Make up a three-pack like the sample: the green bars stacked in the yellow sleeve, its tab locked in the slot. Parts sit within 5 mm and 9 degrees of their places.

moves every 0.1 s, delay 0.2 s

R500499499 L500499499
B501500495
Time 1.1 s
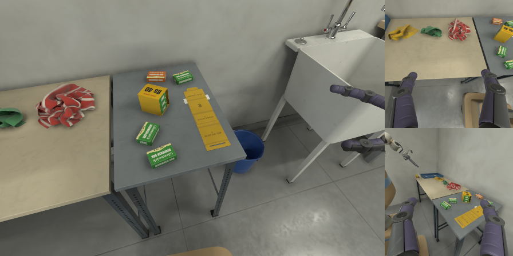C549 R568561314406511532531497595126t500426646i500574647e627580245 L366562278486573567597496525126t500575646i500426647e376518178 E490549

B503499484
B505497468
B507495453
B509494442
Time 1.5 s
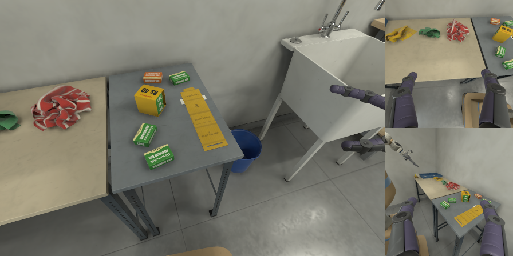C549 R568560314406511532531497595126t500426646i500574647e627580246 L366562278486573567597496525126t500575646i500426647e376518177 E490549

B511494434
B511494430
B511494430
B511494434
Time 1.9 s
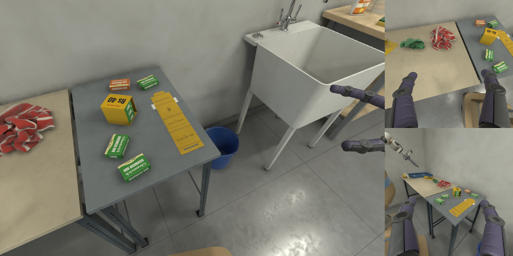C549 R568561314406511532532497595126t500426646i500574647e626580247 L366562278486573567597496525126t500575646i500426647e377518174 E490549

B509495442
B507496455
B505497469
B503498484
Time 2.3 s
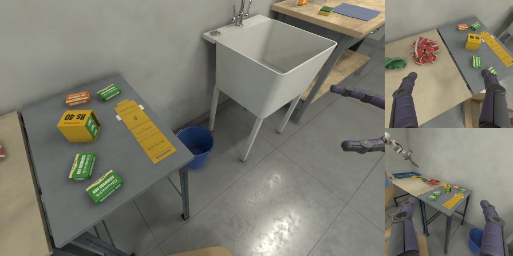C549 R568561314406511532532497595126t500426646i500574647e626580246 L366562278486573566597496525126t500575646i500426647e376518175 E490549

B503501490
B508504481
B515508466
B522510451
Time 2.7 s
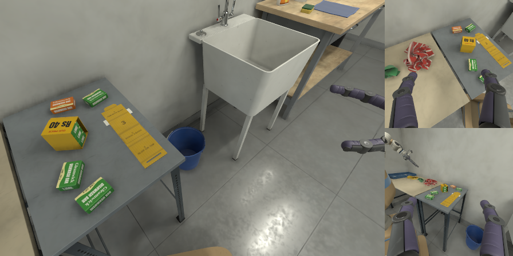C549 R568561314406511532531497595126t500426646i500574647e626580246 L366562278486573567597497525126t500575646i500426647e376518177 E490549

B527512439
B530513432
B531514429
B530514431
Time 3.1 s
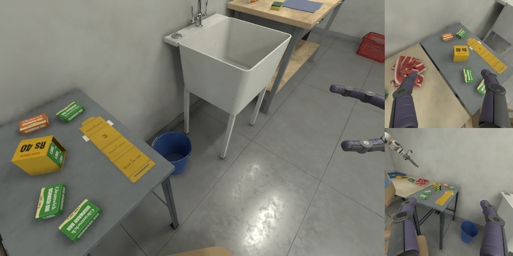C549 R568560314406511532532497595126t500426646i500574647e627580247 L366562278486573567597496525126t500575646i500426647e378518174 E490549

B528512437
B524510447
B517508460
B511506474
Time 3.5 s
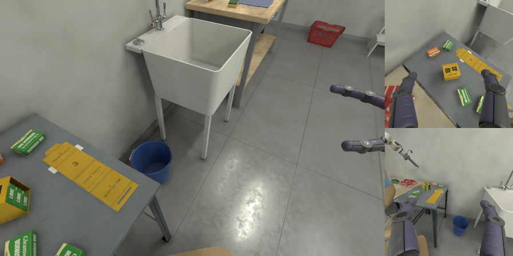C549 R568560314406511532532497595126t500426646i500574647e628580246 L367562278486573566597496525126t500575646i500426647e378518174 E490549

hold
hold
hold
hold
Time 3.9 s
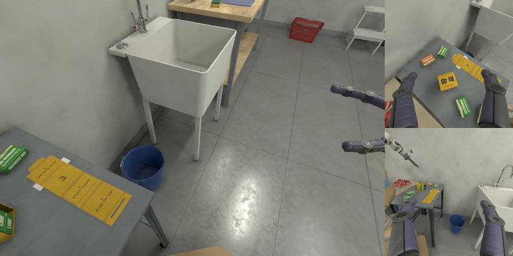C549 R568560314406511532532497595126t500426646i500574647e627580244 L367562278486573567597496525126t500575646i500426647e376518177 E490549

hold
hold
hold
hold
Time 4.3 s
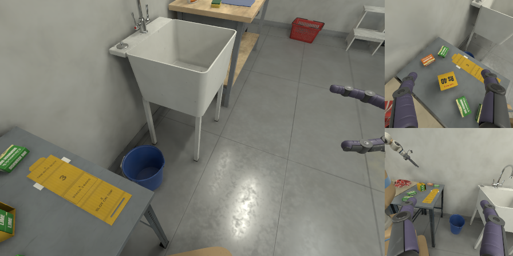C549 R568561314406511532531497595126t500426646i500574647e627580245 L366562278486573567597496525126t500575646i500426647e376518178 E490549

E504500
E521501
E550502
E584503
E615504
E635505
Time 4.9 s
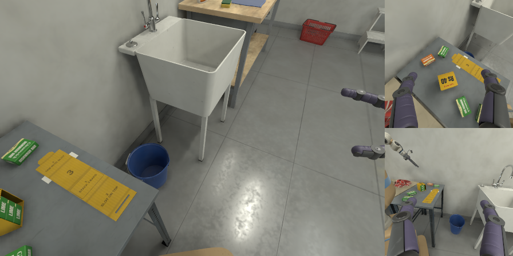C549 R574560309408511539539497592126t500426646i500574647e627580235 L370562288491573567598496517126t500575646i500426647e372518187 E495549

E645505
E641505
E624504
E596504
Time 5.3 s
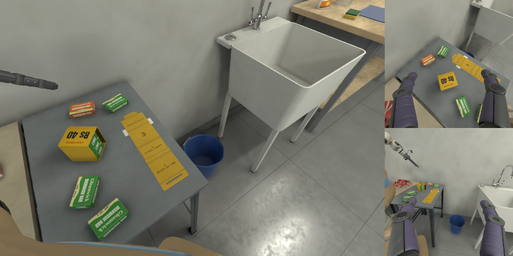C550 R602560261440511580580497560126t500426646i500574647e610580170 L415562346526573563594496465126t500575646i500426647e366518258 E525550

E559502
hold
hold
hold
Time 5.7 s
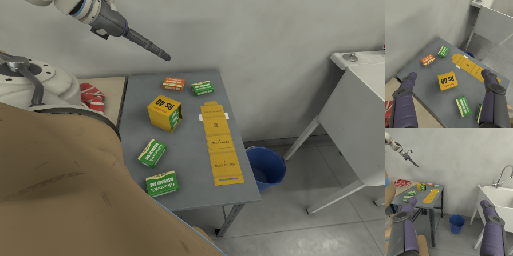C551 R603560213482511598598497519126t500426646i500574647e571580128 L473562371551573545569496427126t500575646i500426647e390518314 E551551

hold
hold
hold
R492506506499499501500t500504500i500496500e494498496 L506503508496497497500t500496500i500505500
R484515513498497502500t500512500i500488500e488495491 L513509518491494494500t500488500i500512500
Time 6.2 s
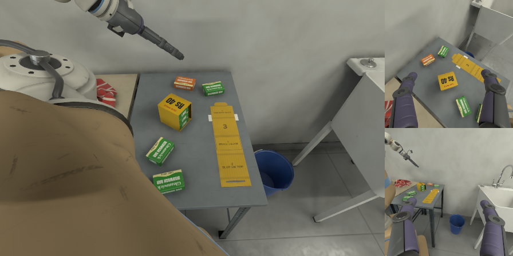C551 R602560209485511598599497515126t500426646i500574647e567580125 L478562372553573543566496425126t500575646i500426647e393518319 E553551

R475523520496494503500e489495492 L521517527486491491500t500488500i500512500
R469529524494492504500t500510500i500489500e496499498 L527524533483488490500t500490500i500511500
R467533527493490505500t500507500i500490500 L532531533482486492500t500493500i500511500
R466534528492489506500t500506500i500490500 L533537530482486495500t500495500i500511500
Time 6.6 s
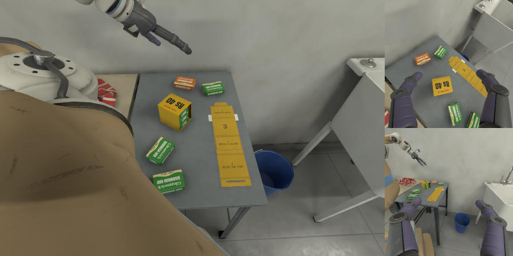C551 R594568215479515597598501521109t500437646i500562647e563578123 L486567381556574537572478434109t500563646i500438647e397520328 E553551

R465535528490487506500t500505500i500496500 L535542525482486498500t500495500i500511500
R465534528488487506500t500506500i500496500 L534544519484487501500t500494500i500511500
R464535528487487506500t500498500i500495500 L534547514486487504500t500493500i500511500
R465534527487487506500t500508501i500480499 L533547510487488507500t500492500i500504500
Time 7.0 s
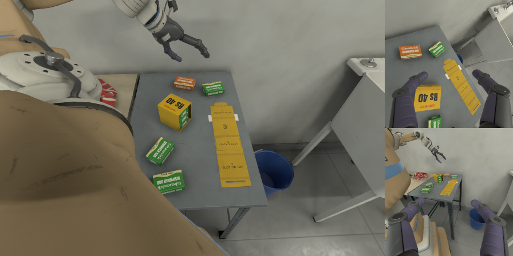C551 R579583227461524589592513537092t500444646i500554647e567579125 L500584392554580526581459458089t500556646i500450647e411528347 E553551

R464535528487486506500t500502500i500499500 L533550506489488510500t500492500i500505500
R466534528486487506500t500505500i500496500e530517546 L533549503492488513500t500492500e564526518
R465534528486487505500t500499499i500509500e527513548 L533549501496487516500t500492500e571512514
R464535528486487505500e525510551 L534547501500486520500t500497500i500511499e582504508
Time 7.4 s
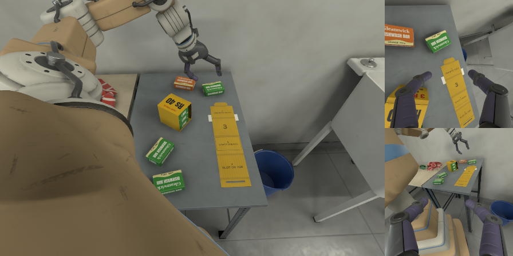C551 R563598239442534574582530550078t500449647i500544647e580583136 L513606396541589519591463480072t500546646i500458647e434545360 E553551

R465536528487488504500e518511554 L534541504507486523500t500498500i500501500e592499498
R466535528488490503500e512510554 L530532509514487523500t500493499i500511499e593500486
R466533527489492502500e504511552 L519524507512491515500t500499499i500496500e563505484
R468530524491493501500e497512547 L507519502
